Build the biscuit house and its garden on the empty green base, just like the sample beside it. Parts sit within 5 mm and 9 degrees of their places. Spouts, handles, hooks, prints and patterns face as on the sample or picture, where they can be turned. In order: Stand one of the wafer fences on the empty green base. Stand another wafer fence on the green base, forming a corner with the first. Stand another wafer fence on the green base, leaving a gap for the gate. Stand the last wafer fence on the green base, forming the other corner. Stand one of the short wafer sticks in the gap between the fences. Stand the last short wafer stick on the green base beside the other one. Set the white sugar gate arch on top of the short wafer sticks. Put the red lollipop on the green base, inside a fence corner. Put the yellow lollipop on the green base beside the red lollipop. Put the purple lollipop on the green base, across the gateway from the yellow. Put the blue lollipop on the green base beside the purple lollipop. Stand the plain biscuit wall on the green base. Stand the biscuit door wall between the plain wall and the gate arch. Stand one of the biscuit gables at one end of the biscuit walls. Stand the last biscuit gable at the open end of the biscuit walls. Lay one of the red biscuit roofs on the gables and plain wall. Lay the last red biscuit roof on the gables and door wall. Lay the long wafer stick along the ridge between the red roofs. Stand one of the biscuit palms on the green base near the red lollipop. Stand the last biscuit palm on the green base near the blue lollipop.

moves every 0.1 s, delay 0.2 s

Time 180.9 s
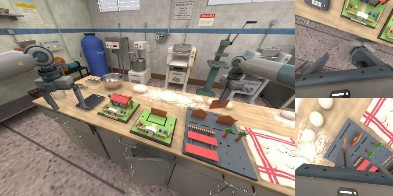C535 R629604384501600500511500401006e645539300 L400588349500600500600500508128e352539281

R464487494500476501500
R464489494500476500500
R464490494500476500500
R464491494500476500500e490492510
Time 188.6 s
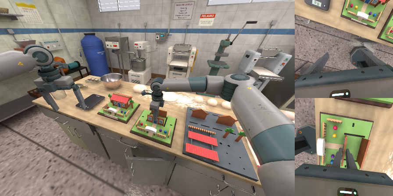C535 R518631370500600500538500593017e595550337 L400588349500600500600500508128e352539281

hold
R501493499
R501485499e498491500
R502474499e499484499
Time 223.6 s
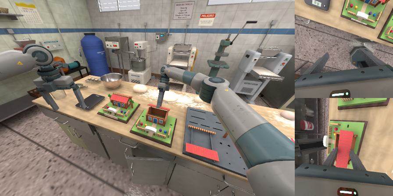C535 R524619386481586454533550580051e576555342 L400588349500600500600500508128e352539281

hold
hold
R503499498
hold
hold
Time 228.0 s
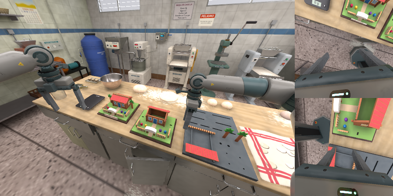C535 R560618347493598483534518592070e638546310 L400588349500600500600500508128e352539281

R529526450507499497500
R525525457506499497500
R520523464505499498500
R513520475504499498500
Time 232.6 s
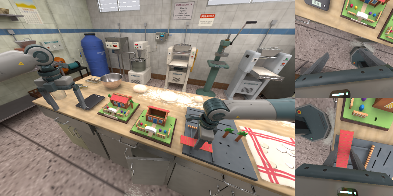C535 R568630326503600507534492594051e647551300 L400588349500600500600500508128e352539282

R450476541512501496500
R450478542512501496500
R449479543512501496500
R449482544513501496500
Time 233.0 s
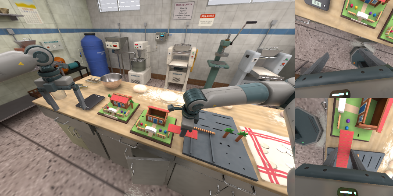C535 R552621340509598520534478591051e629544318 L400588349500600500600500508128e352539281

R449485545513502496500e436488531
R451489545513501496500
R454494544512501496500
R463503538510501497500
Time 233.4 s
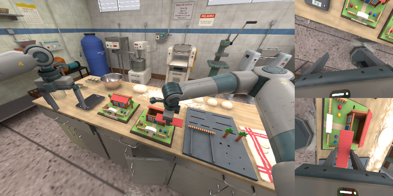C535 R536616353514594531534466588051e608539331 L400588349500600500600500508128e352539281

R473510531508501498500
R485514521506500499500
R494513512
R500509504
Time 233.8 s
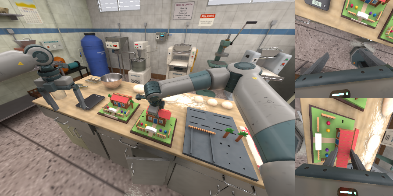C535 R521615369520588543534453581051e591539337 L400588349500600500600500508128e352539281

hold
hold
hold
hold
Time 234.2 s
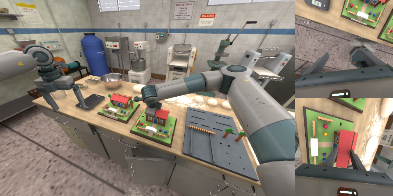C535 R519619372520587546533450580051e588541338 L401588349500600500600500508128e352539281

hold
R502499499
hold
R502499499
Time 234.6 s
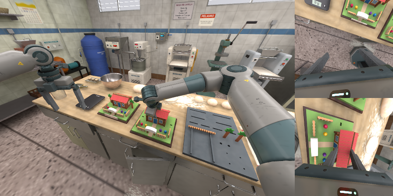C535 R519619372520587546533450580051e588541338 L400588349500600500600500508128e352539281

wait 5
R501500499
R502502500
R502504500
R502505500
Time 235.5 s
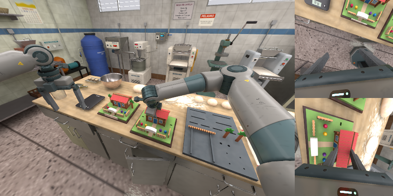C535 R519619372520587546533450580051e589541338 L400588349500600500600500508128e352539281

R502505499
R502505499
R502504500
R502504501
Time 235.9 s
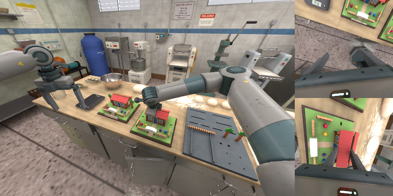C535 R519621373520587546533450580051e589542338 L400588349500600500600500508128e352539281

R501503501
hold
hold
hold
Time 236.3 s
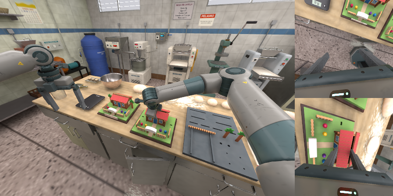C535 R519622373520587546533450580051e589544339 L400588349500600500600500508128e352539281

R502500500500500500510
R502500500500500500509
hold
hold
hold
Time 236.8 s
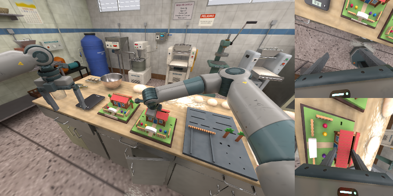C535 R519622373520587546533450580061e589544339 L400588349500600500600500508128e352539281

hold
R500494495
R500487492
R507480487498500501500
R518476483496500502500
R536478480493500503500e543485484
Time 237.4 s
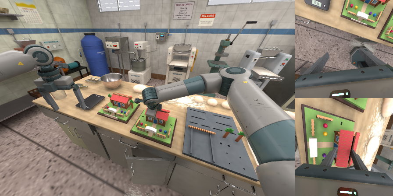C535 R519621372520587546533450580060e589543338 L400588349500600500600500508128e352539281

R552481479490500504471
R564488479488500505500
R568493480487500505500
R569498482487500505500
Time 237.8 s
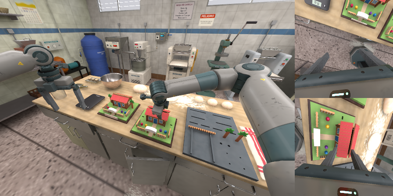C535 R526615368518589542534455583058e601538334 L401588349500600500600500508128e353539281

R569502484487500505500e567510456
R569506485487500505500e561510454
R569510485487500505500
R568514486488500505500
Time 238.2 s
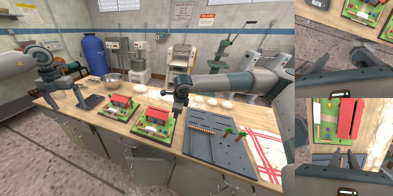C535 R548613361512595528536470588031e625540320 L400588349500600500600500508128e352539281

R567519487488500505500
R563525488489500504500
R558530490490500504500
R545534492492500503500
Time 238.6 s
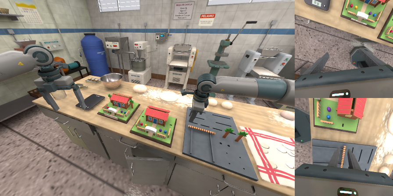C535 R574617356504599512537487592031e644545304 L400588349500600500600500508128e352539281

R533535494494500502500e511512485
R518529495
R509521498
hold
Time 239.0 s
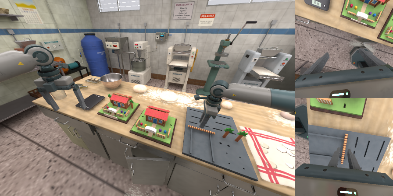C535 R591628353500600501538499593031e651551293 L400588349500600500600500508128e352539281

R501505499
hold
hold
hold
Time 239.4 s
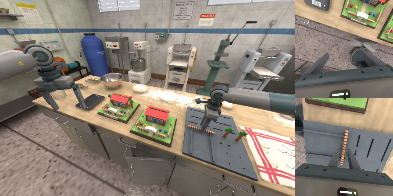C535 R593634353500600500537500593031e652552292 L400588349500600500600500508128e352539281

hold
hold
R499498499
R498498499
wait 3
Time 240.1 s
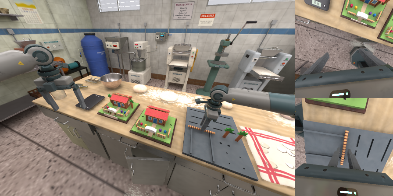C535 R593634353500600500538500593031e652552293 L400588349500600500600500508128e352539281

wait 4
R500506499
R501513499
R501517499
R501514500
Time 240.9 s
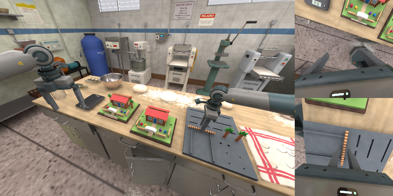C535 R593635353500600500538500593031e652552293 L400588349500600500600500508128e352539281

R500509499
hold
hold
R500499499500500500479
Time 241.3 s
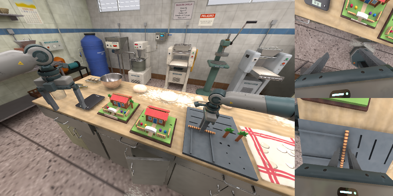C535 R593640353500600500538500593031e652554293 L400588349500600500600500508128e352539281

hold
hold
hold
R500499499500500500496
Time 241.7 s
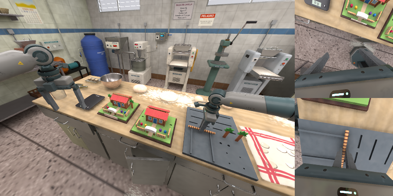C535 R593640353500600500538500593013e652555293 L400588349500600500600500508128e352539281

R500499499500500500504
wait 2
R499492499
R499483500
R495467501
R489455502
R478448506
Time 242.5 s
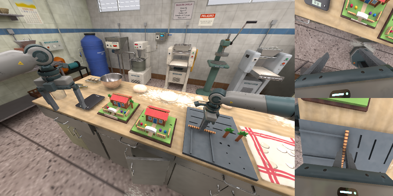C535 R593638353500600500538500593013e652554293 L400588349500600500600500508128e352539281

R466446511e480476526
R455452516e471476536
R446460519e463475542
R440470520
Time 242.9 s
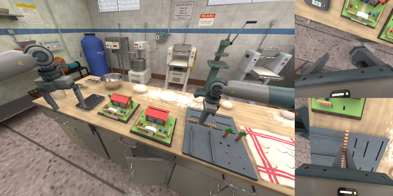C535 R587622355500600500538500593013e649549297 L400588349500600500600500508128e352539282

R437477521
R435484521
R433490522
R433496523
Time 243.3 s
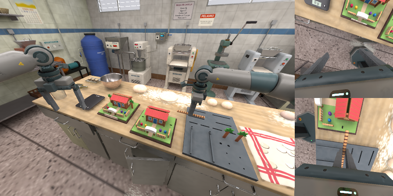C535 R568611362500600499538500593013e636541311 L400588349500600500600500508128e352539281

R433500523e441496538
R434504522e439498535
R437506521501501500500
R445509519
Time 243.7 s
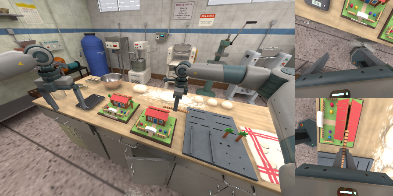C535 R546609371500600499538501593013e617539325 L400588349500600500600500508128e352539281

R455510515
R470511510501500501500
R483511505
R493507502
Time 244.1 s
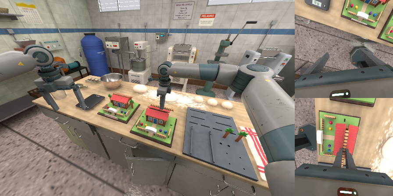C535 R526612378501600499538500592013e599539335 L400588349500600500600500508128e352539281

hold
hold
hold
hold
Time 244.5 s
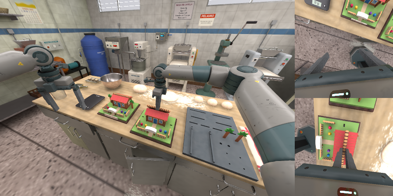C535 R521615379500600500538500592013e595541336 L400588349500600500600500508128e352539281

hold
R502500498
R503500498
hold
R502499499
hold
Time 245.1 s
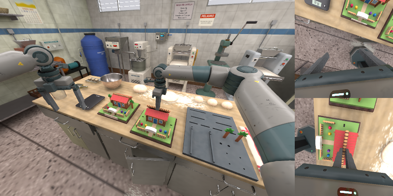C535 R521615379500600500538500592013e595542336 L400588349500600500600500508128e352539281

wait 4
R501500499
R501502499
R501504499
R501505499
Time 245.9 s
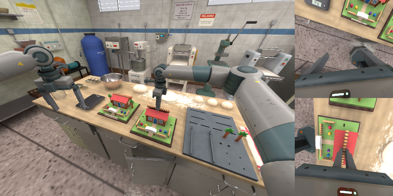C535 R522615379500600500538500592013e595542336 L400588349500600500600500508128e352539281

R501506499
R501506499
R501504499
R501502499
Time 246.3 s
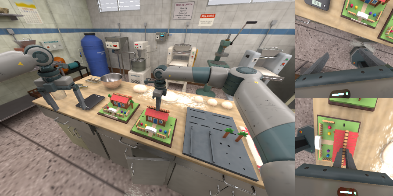C535 R522617379500600500538500592013e595543336 L400588349500600500600500508128e352539281

hold
R501500499
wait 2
R501500499500500500510
R501500499500500500508
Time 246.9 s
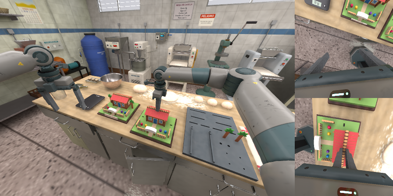C535 R522618380500600500538500592013e595543337 L400588349500600500600500508128e352539281

hold
hold
hold
hold
R501492499
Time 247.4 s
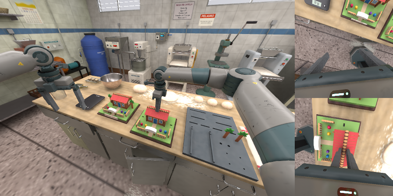C535 R522618379500600500538500592021e595543337 L400588349500600500600500508128e352539281

R502484499
R505470497
R512460495
R525456490
R539460485
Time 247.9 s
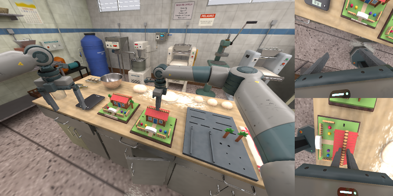C535 R522614379500600500538500592021e596541336 L400588349500600500600500508128e352539281

R552471480e545485477
R561480477500500500505
R566490475
R568497474
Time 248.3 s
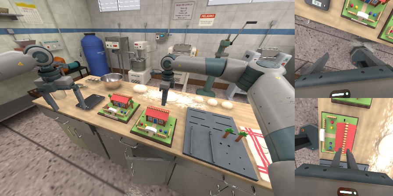C535 R530602376500600500538500592021e606535331 L400588349500600500600500508128e352539281

R568501474
R567503475
R567504475e549509459
R567505474
